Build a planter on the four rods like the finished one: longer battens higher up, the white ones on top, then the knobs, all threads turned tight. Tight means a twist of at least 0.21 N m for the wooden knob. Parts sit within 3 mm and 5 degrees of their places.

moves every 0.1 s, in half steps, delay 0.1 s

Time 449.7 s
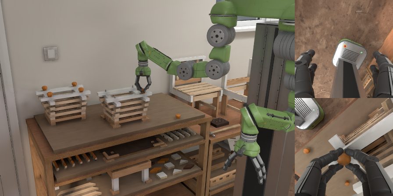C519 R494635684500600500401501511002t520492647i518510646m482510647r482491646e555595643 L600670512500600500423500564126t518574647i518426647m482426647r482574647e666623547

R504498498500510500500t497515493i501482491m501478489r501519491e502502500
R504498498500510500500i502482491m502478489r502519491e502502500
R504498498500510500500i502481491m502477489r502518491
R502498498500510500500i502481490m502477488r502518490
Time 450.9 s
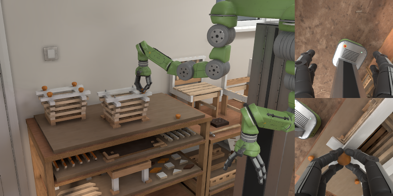C519 R494635684500600500406500533002t520492647i518510646m482510647r482491646e555595643 L600670512500600500423500564126t518574647i518426647m482426647r482574647e666623547

R502498498500498500500i502482490m502477488r502518491
Rt499516492i500482491r500519490
hold
hold
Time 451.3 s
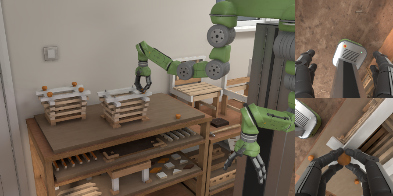C519 R494635684500600500405500532000t520494646i518510645m482510647r482491646e555595643 L600670512500600500423500564126t518574647i518426647m482426647r482574647e666623547

hold
R504498498t499506496m500479489r500519490
Rt499499499i500490495m500486493r500512494
Rt497486502i500503499m500502498r500498499
Rt497477504i500513501m500512500r500488501
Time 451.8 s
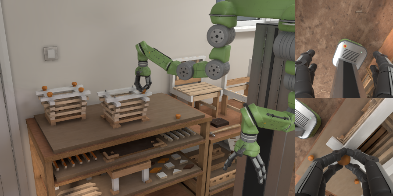C519 R494636684500600500405500532000t521500643i518509645m482509646r482490646e555595643 L600670512500600500423500564126t518574647i518426647m482426647r482574647e666623547

Rt497476504i500515502m500514500r500486501
Rt498479503i500514502m500514501r500487501
Rt499493501i500506501m500507501r500493501
Rt501500500i500501500m500502500r500499500
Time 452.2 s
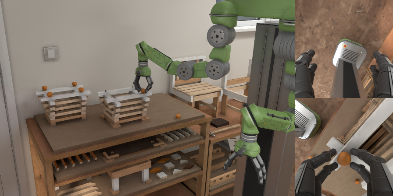C519 R494635684500600500406500533033t518474647i518523647m482523646r482476647e555595643 L600670512500600500423500564126t518574647i518426647m482426647r482574647e666623547

R502494500t500503500m500499500
R502478500
R504458500500496500500
R510452500500488500500t500501500e506458498 Le498500500
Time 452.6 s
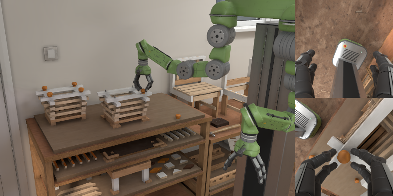C519 R494633684500600500405500533031t518476647i518523647m482523647r482476647e555594643 L600670512500600500423500564126t518574647i518426647m482426647r482574647e666623547

R518458499500480500500e512456496 Le500502500
R522472499500472500500e516470495
R524486501500466500500e518484495
R526496503500464500500e518490493 Le500496500
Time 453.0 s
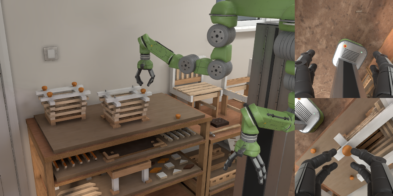C519 R498625684500600500401500516030t518477647i518523647m482523646r482476647e557586642 L600670512500600500423500564126t518574647i518426647m482426647r482574647e666623547

R526502503500464500500
R528504501500464500500
R528504501500464500500
R526506501500462500500e516510495
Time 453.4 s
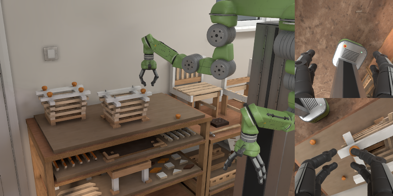C519 R502626685500600500400500492030t518477647i518523647m482523646r482476647e562585641 L600670512500600500423500564126t518574647i518426647m482426647r482574647e667623547

R526508501500462500500e514514495
R526510501500464498500e514514495
R526510501500464498500e514510495
R526512503500464500500e516508493
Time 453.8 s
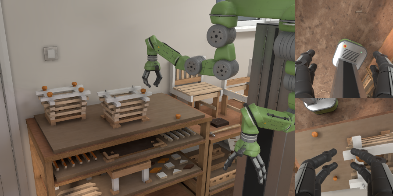C519 R508628686500600500408500461030t518477647i518523647m482523646r482476647e565587640 L600670512500600500423500564126t518574647i518426647m482426647r482574647e666624547

R528514503500464500500e518510493
R528514501500464500500e516514493
R526516499500464500500e516512493
R526518501500462500500e516514493 Le500498500
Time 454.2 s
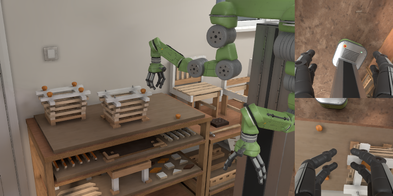C519 R514631686500600500422500438030t518477647i518523647m482523646r482476647e569590638 L600670512500600500423500564126t518574647i518426647m482426647r482574647e666624547

R526518503500462500500e514514493
R526518501500464500500e516512493
R526520501500464500500e516510491
R526520501500464500500e516514491 Le500498500
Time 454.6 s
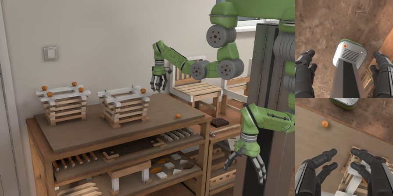C519 R518635687500600500439500420030t518477647i518523647m482523646r482476647e573593636 L600670512500600500423500564126t518574647i518426647m482426647r482574647e666624547

R526520501500464500500e514516491
R526522501500464500500e514512491
R526522503500464500500e516508489
R526520503500462500500e516504489
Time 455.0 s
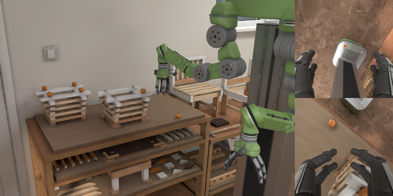C519 R524640688500600499467499406030t518477647i518523647m482523646r482476647e576596634 L600670512500600500423500564126t518574647i518426647m482426647r482574647e666624547

R526520501500462500500e516504489
R526520501502464500500e514506489
R526520501502464500500e514510489
R526520501500464500500e512516492 Le500500500
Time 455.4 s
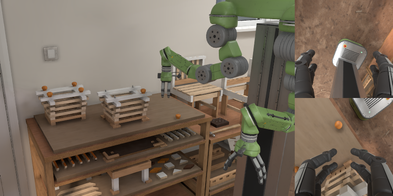C519 R530645688500600500494500400030t518477647i518523647m482523646r482476647e580597632 L600670512500600500423500564126t518574647i518426647m482426647r482574647e666624547

R526522501500464498500e512512492
R526520503500464500500e512506490
R526520503500464500500e514504489
R526520501500464500500
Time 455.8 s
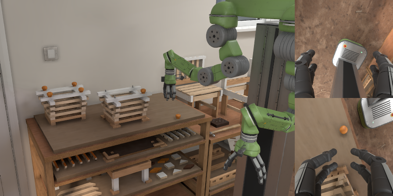C519 R535650689500600499522499402030t518477647i518523647m482523646r482476647e582599630 L600670512500600500423500564126t518574647i518426647m482426647r482574647e666624547

R526520501500464500500
R526520501500462500500
R526520503502462500500
R526522501502464500500
